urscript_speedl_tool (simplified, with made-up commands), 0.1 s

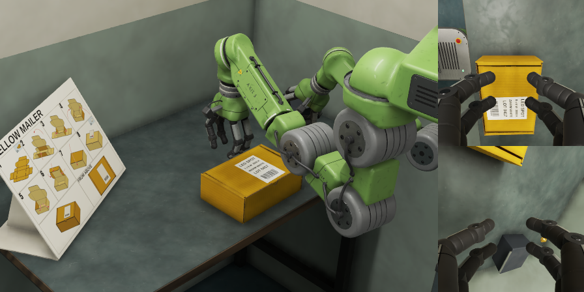R 241 918 1765, -34 82 46, -80 -51 32, 39, tips 18 -28 146, 18 27 147, -18 28 146, -18 -28 147. L 50 883 1520, -3 100 2, -69 -4 72, 39, tips 19 28 147, 18 -28 147, -18 -28 146, -18 28 147. Base. Camera 1876, 2 50 86, 100 -3 0

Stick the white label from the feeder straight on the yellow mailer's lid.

halt
